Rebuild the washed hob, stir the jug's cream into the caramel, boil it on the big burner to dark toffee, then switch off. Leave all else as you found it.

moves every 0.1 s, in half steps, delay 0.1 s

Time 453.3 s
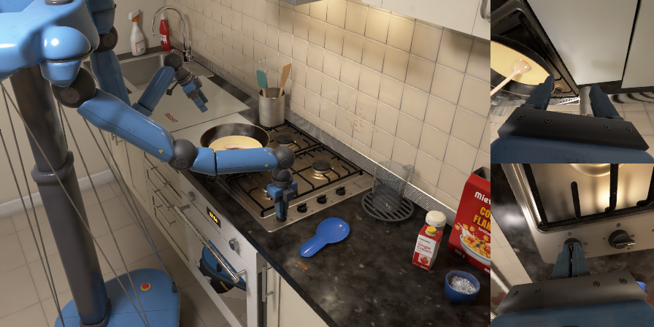C533 R527756572500600500585500553009e449687563 L455721713550587502496500600070e378717667

hold
hold
hold
hold
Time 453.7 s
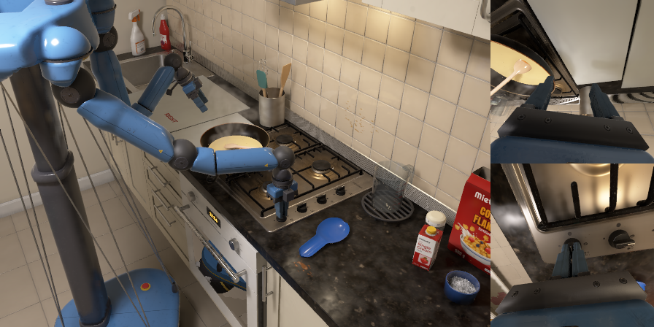C533 R527756572500600500585500553009e449687563 L455721713550587502496500600070e378717667

hold
hold
hold
hold
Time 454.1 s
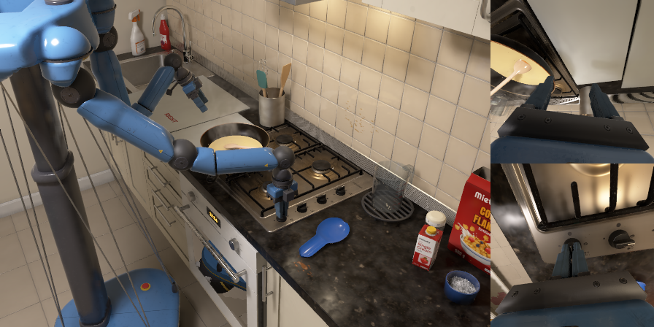C533 R527756572500600500585500553009e449687563 L455721713550587502496500600070e378717667

hold
hold
hold
hold
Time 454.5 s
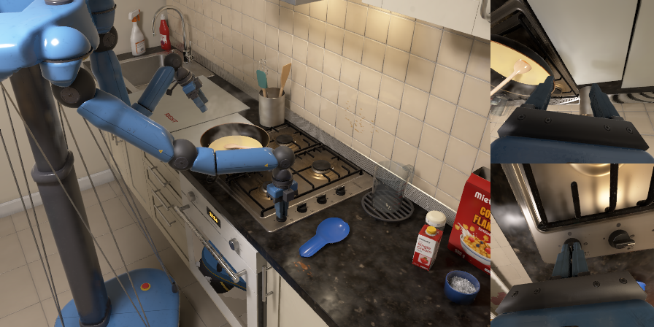C533 R527756572500600500585500553009e449687563 L455721713550587502496500600070e378717667

hold
hold
hold
hold
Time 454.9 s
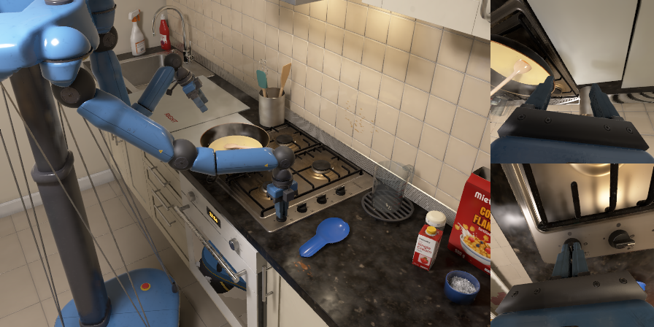C533 R527756572500600500585500553009e449687563 L455721713550587502496500600070e378717667

hold
hold
hold
hold
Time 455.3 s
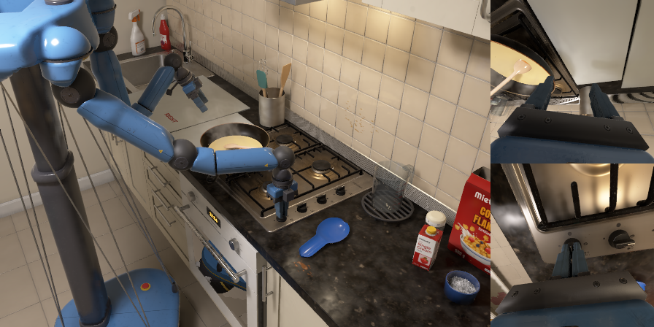C533 R527756572500600500585500553009e449687563 L455721713550587502496500600070e378717667

hold
hold
hold
hold
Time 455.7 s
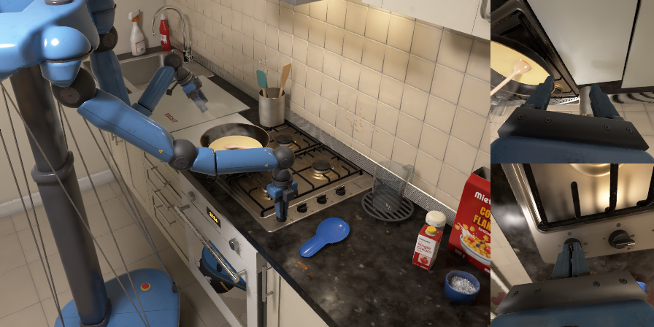C533 R527756572500600500585500553009e449687563 L455721713550587502496500600070e378717667

hold
hold
hold
hold
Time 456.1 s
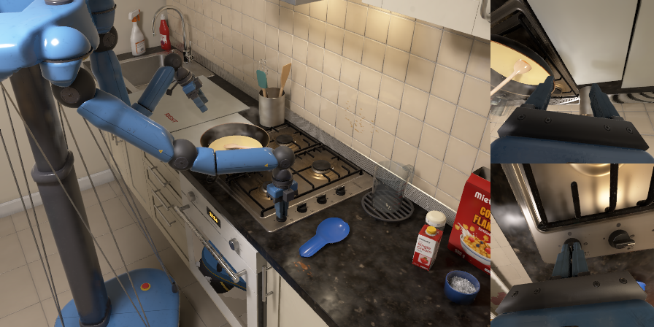C533 R527756572500600500585500553009e449687563 L455721713550587502496500600070e378717667

hold
hold
hold
hold
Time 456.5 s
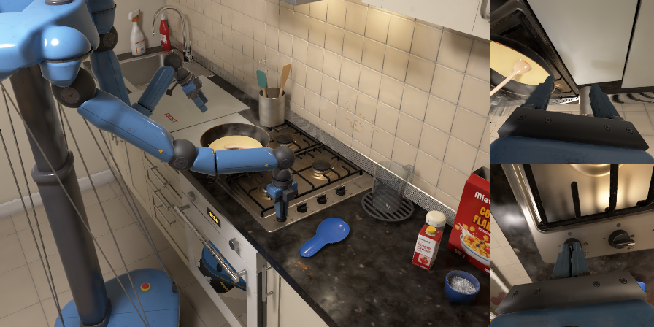C533 R527756572500600500585500553009e449687563 L455721713550587502496500600070e378717667

hold
hold
hold
hold
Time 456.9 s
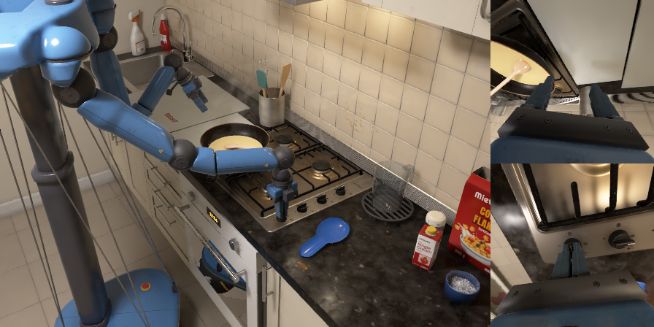C533 R527756572500600500585500553009e449687563 L455721713550587502496500600070e378717667

hold
hold
hold
hold
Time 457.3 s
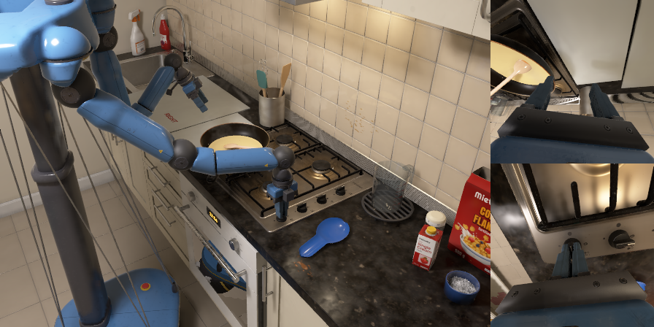C533 R527756572500600500585500553009e449687563 L455721713550587502496500600070e378717667

hold
hold
hold
hold
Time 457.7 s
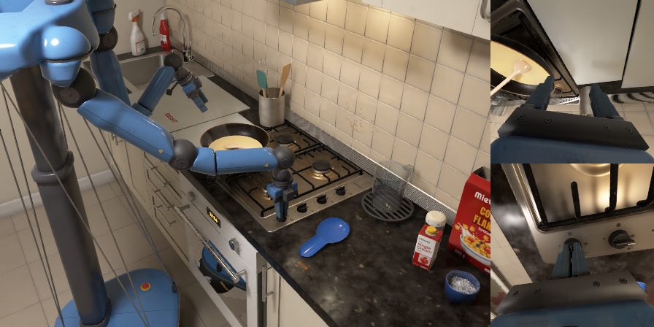C533 R527756572500600500585500553009e449687563 L455721713550587502496500600070e378717667

hold
hold
hold
hold
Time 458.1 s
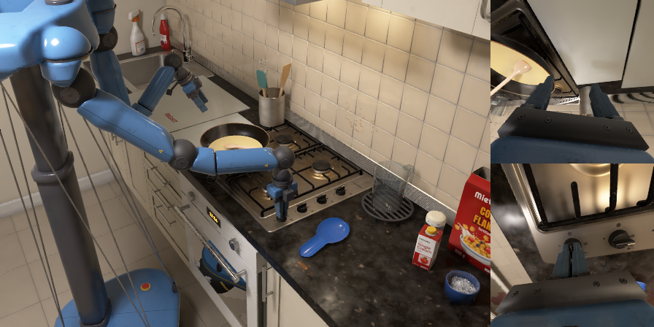C533 R527756572500600500585500553009e449687563 L455721713550587502496500600070e378717667

hold
hold
hold
hold
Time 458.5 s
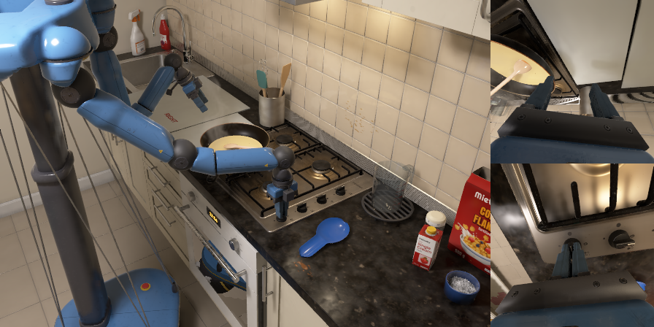C533 R527756572500600500585500553009e449687563 L455721713550587502496500600070e378717667

hold
hold
hold
hold
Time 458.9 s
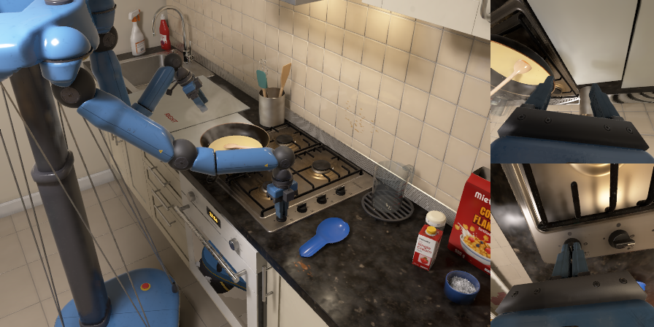C533 R527756572500600500585500553009e449687563 L455721713550587502496500600070e378717667

hold
hold
hold
hold
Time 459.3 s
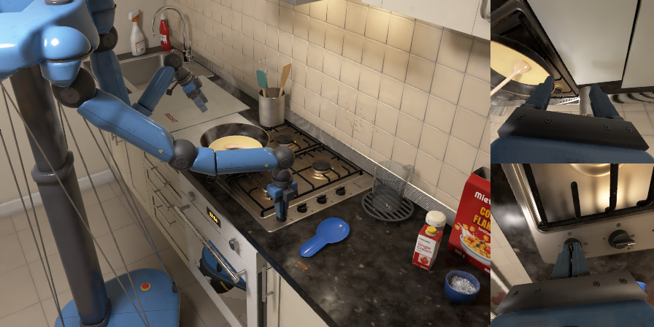C533 R527756572500600500585500553009e449687563 L455721713550587502496500600070e378717667

hold
hold
hold
hold
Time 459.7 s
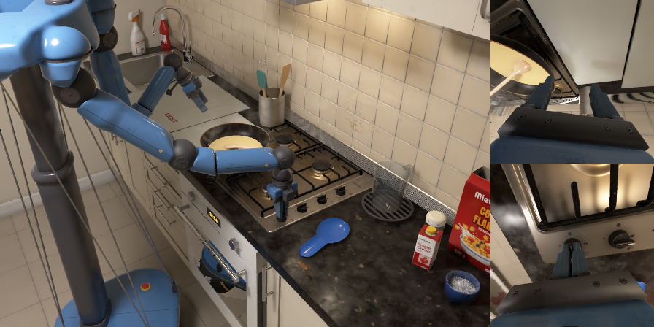C533 R527756572500600500585500553009e449687563 L455721713550587502496500600070e378717667

hold
hold
hold
hold
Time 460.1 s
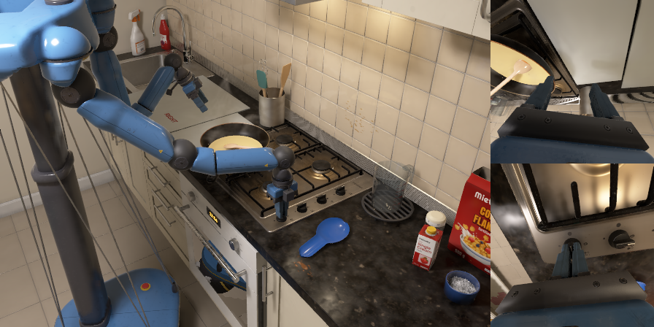C533 R527756572500600500585500553009e449687563 L455721713550587502496500600070e378717667

hold
hold
hold
hold
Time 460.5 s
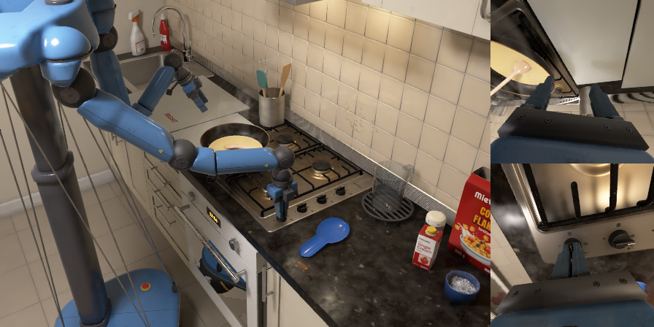C533 R527756572500600500585500553009e449687563 L455721713550587502496500600070e378717667

hold
hold
hold
hold
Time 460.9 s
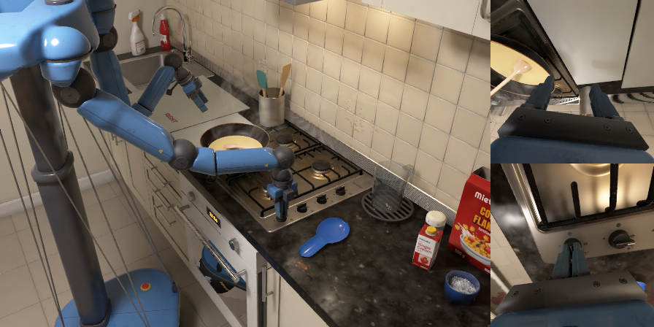C533 R527756572500600500585500553009e449687563 L455721713550587502496500600070e378717667

hold
hold
hold
hold
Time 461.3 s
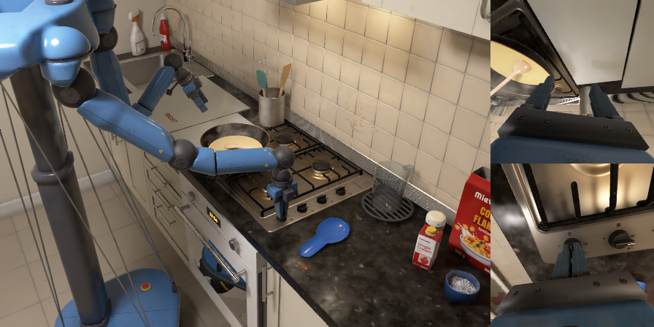C533 R527756572500600500585500553009e449687563 L455721713550587502496500600070e378717667

hold
hold
hold
hold
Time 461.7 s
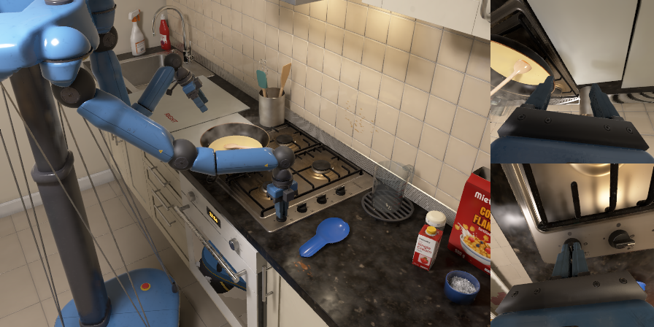C533 R527756572500600500585500553009e449687563 L455721713550587502496500600070e378717667

hold
hold
hold
hold
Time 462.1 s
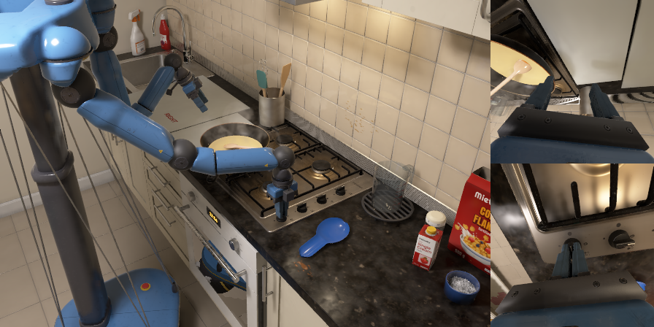C533 R527756572500600500585500553009e449687563 L455721713550587502496500600070e378717667

hold
hold
hold
hold
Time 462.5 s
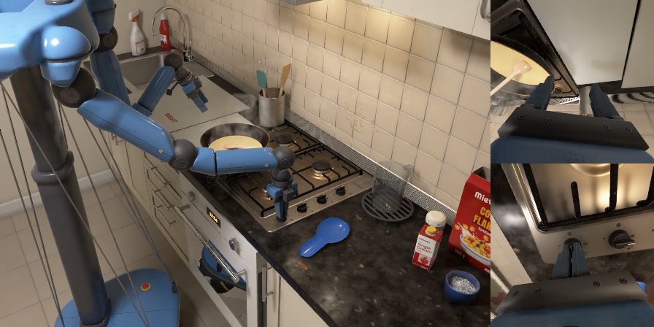C533 R527756572500600500585500553009e449687563 L455721713550587502496500600070e378717667

hold
hold
hold
hold
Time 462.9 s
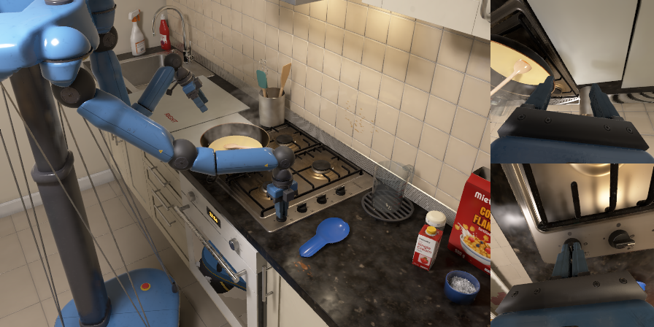C533 R527756572500600500585500553009e449687563 L455721713550587502496500600070e378717667

hold
hold
hold
hold
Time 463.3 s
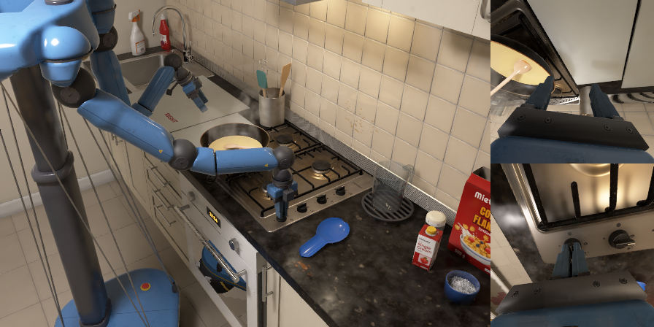C533 R527756572500600500585500553009e449687563 L455721713550587502496500600070e378717667

hold
hold
hold
hold
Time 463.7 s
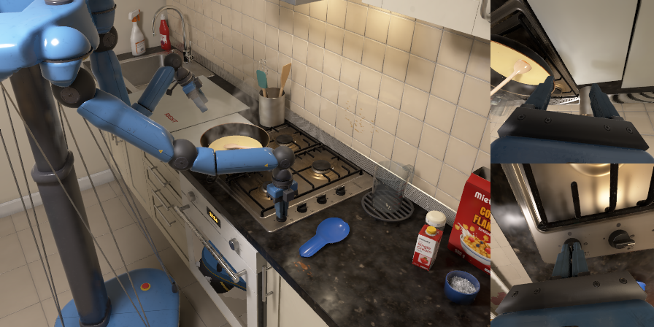C533 R527756572500600500585500553009e449687563 L455721713550587502496500600070e378717667

hold
hold
hold
hold
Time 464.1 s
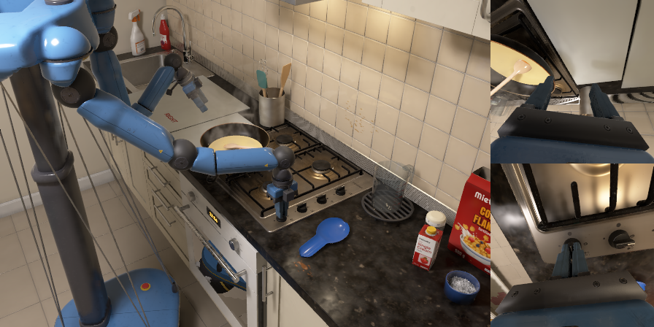C533 R527756572500600500585500553009e449687563 L455721713550587502496500600070e378717667

hold
hold
hold
hold
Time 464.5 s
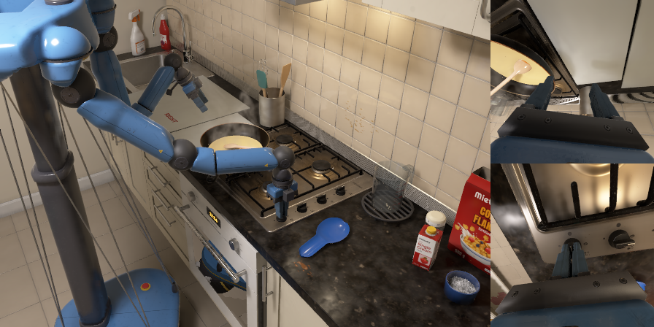C533 R527756572500600500585500553009e449687563 L455721713550587502496500600070e378717667

hold
hold
hold
hold
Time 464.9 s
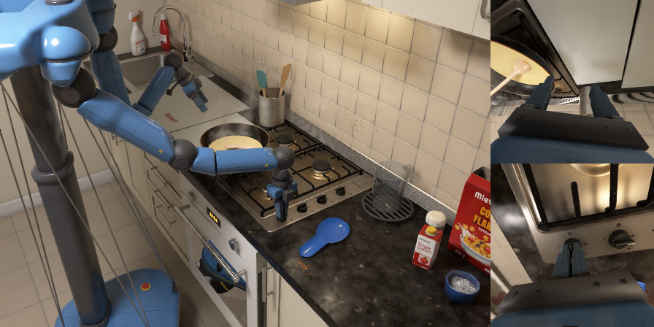C533 R527756572500600500585500553009e449687563 L455721713550587502496500600070e378717667

hold
hold
hold
hold
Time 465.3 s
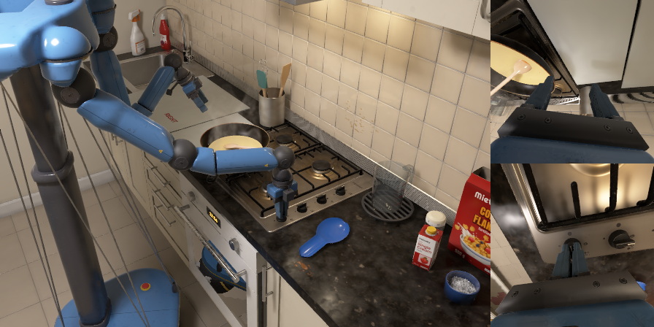C533 R527756572500600500585500553009e449687563 L455721713550587502496500600070e378717667

hold
hold
hold
hold
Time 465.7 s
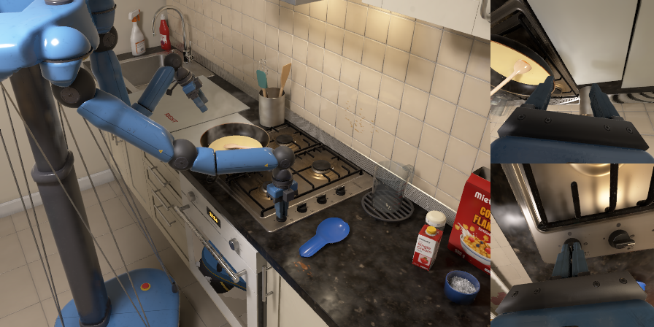C533 R527756572500600500585500553009e449687563 L455721713550587502496500600070e378717667

hold
hold
hold
hold
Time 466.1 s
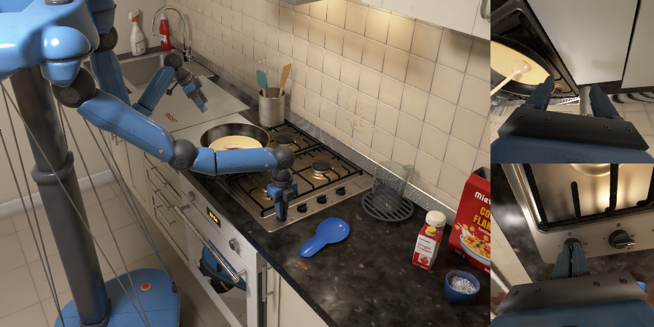C533 R527756572500600500585500553009e449687563 L455721713550587502496500600070e378717667

hold
hold
hold
hold
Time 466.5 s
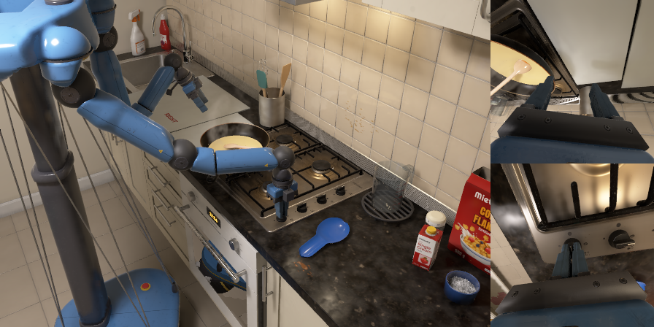C533 R527756572500600500585500553009e449687563 L455721713550587502496500600070e378717667

hold
hold
hold
hold
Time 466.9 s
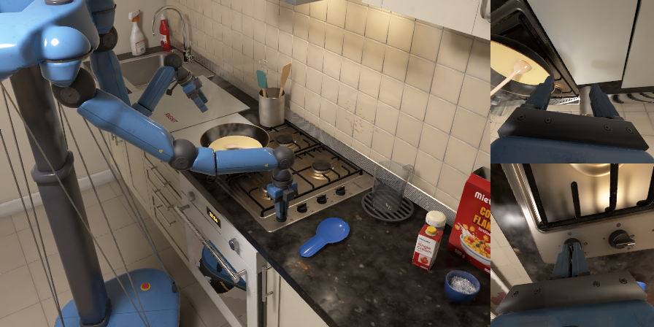C533 R527756572500600500585500553009e449687563 L455721713550587502496500600070e378717667

hold
hold
hold
hold
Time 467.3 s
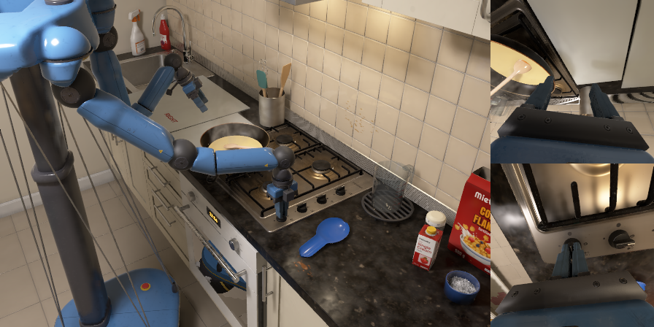C533 R527756572500600500585500553009e449687563 L455721713550587502496500600070e378717667

hold
hold
hold
hold
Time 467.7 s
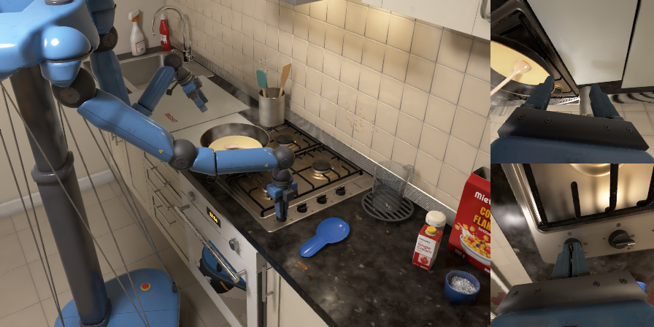C533 R527756572500600500585500553009e449687563 L455721713550587502496500600070e378717667

hold
hold
hold
hold
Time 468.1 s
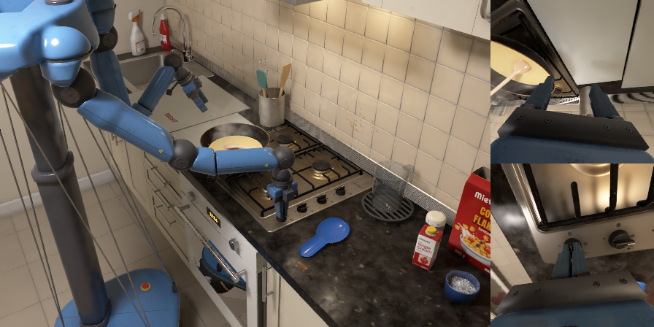C533 R527756572500600500585500553009e449687563 L455721713550587502496500600070e378717667

hold
hold
hold
hold
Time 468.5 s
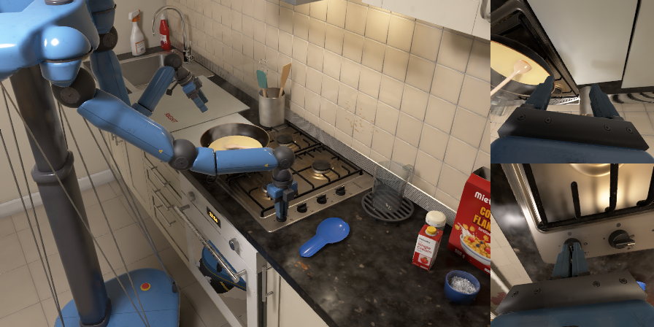C533 R527756572500600500585500553009e449687563 L455721713550587502496500600070e378717667

hold
hold
hold
hold
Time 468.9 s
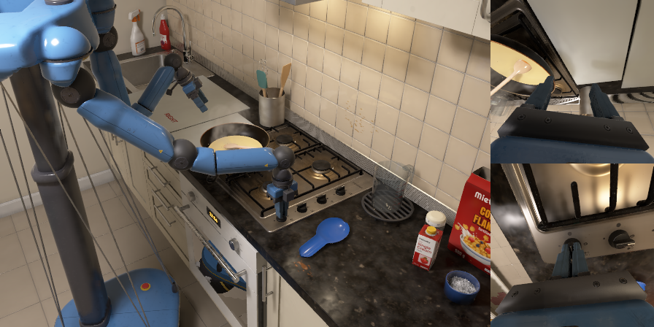C533 R527756572500600500585500553009e449687563 L455721713550587502496500600070e378717667

hold
hold
hold
hold
